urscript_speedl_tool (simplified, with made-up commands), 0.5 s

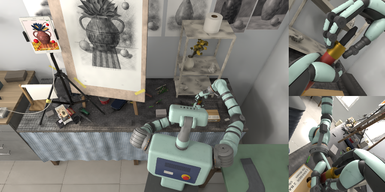R 434 1183 1001, -6 100 -1, -100 -6 3, 29, tips 13 18 105, 20 60 106, 5 60 106. L 482 1240 996, 100 9 0, 0 -4 -100, 0, tips 29 -55 86, 18 -33 55, 5 -33 54. Base. Camera 1382, 0 75 66, 100 0 0

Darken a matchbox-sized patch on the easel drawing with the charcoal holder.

right: speedl(in_tool([0.000, 0.001, 0.000, 0.00, 0.00, -0.57]), a=5)
right: rq_move(164)
right: set_thumb([0.000, 0.000, 0.000])
right: set_index([0.000, 0.000, 0.000])
right: set_middle([0.000, 0.000, 0.000])
left: speedl(in_tool([0.000, 0.000, -0.001, 0.00, 0.00, 0.00]), a=5)
left: rq_move(255)
left: set_thumb([0.000, 0.000, 0.000])
left: set_index([0.000, 0.000, 0.000])
left: set_middle([0.000, 0.000, 0.000])
set_base([0.000, 0.000, 0.000])
